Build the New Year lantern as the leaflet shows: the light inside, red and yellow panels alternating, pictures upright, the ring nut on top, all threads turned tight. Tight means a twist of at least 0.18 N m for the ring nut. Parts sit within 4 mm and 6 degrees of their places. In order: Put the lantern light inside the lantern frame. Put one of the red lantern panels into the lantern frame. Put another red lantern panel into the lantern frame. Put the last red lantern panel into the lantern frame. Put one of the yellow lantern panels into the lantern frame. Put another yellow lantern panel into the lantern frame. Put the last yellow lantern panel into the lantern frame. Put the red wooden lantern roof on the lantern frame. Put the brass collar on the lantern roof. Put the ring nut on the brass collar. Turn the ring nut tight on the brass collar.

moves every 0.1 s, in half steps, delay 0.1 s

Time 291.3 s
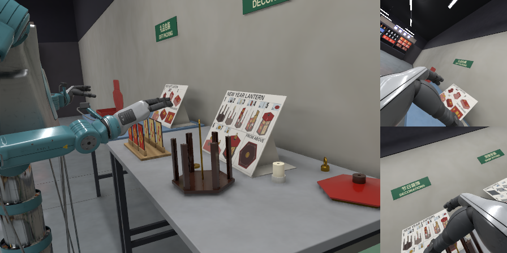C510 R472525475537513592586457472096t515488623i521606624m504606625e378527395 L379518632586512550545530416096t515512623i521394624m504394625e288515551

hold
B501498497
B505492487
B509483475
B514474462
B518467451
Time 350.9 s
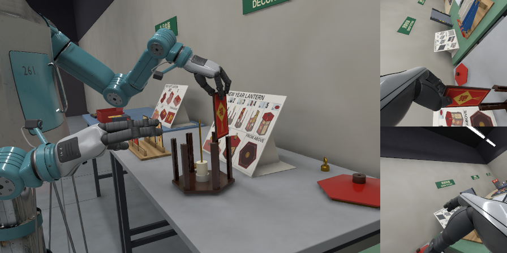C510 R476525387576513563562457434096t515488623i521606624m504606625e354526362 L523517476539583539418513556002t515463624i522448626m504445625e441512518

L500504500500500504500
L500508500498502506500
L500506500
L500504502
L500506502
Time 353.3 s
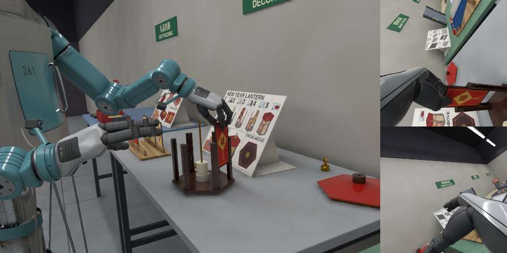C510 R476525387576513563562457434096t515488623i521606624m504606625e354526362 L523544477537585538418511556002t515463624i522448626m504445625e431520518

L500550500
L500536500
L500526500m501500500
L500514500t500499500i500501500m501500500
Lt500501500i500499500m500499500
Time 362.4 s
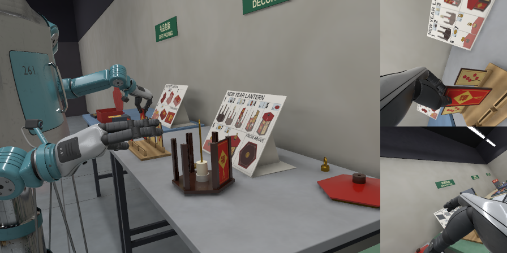C510 R476525387576513563562457434096t515488623i521606624m504606625e354526362 L452538583481582555411509455001t515463625i522448626m504445625e368510557

L572476413500522500500e570502517
L568476413498530500500
L562476419498536500500
L557476427498540500500
L551478435498542500500
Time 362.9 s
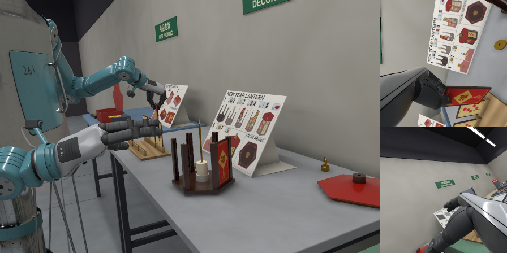C510 R476525387576513563562457434096t515488623i521606624m504606625e354526362 L469532562496581558402508481001t516463625i522448626m504445625e383510560

L545478443498542500500
L539480447500542500500
L537480451500540500500
L535482453498540500500
L533482457498540500500
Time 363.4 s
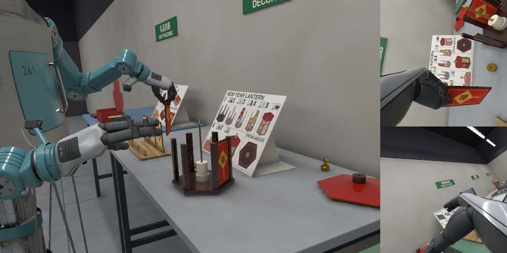C510 R476525387576513563562457434096t515488623i521606624m504606625e354526362 L480527549514581556401508514001t516463625i522448626m504445625e388508561

L531482459498540500500
L529482461498540500500
L527482461498542500500
L527484463500542500500
L527484465500540500500
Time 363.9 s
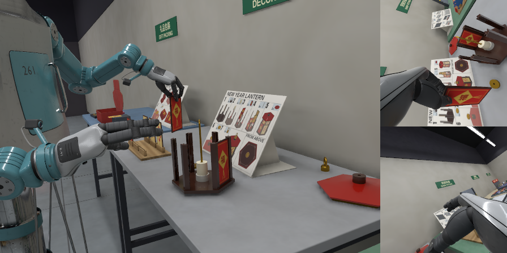C510 R476525387576513563562457434096t515488623i521606624m504606625e354526362 L488522538533582547413508548001t516463625i522448626m504445625e392502565

L527484465498540500500
L525484466498540500500
L523484468498540500500
L523484470500540500500
L525484470500540500500
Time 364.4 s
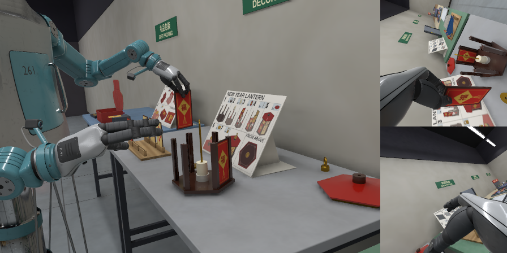C510 R476525387576513563562457434096t515488623i521606624m504606625e354526362 L495518529547582532435507576001t516463625i522448626m504445625e398495568

L523486468500540500500
L523486468498542500500
L523488470498542502500
L523488470500540502500
L521490470500540500500
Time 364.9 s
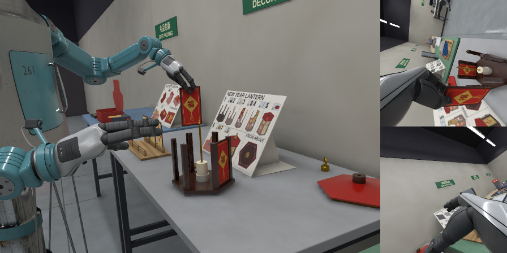C510 R476525387576513563562457434096t515488623i521606624m504606625e354526362 L501515520555583513467507594001t516463625i522448626m504445625e406494567

L521492468500540500500
L525496466500540500500
L525502464500538500500
L519514470500528500500
L514524480500518500500
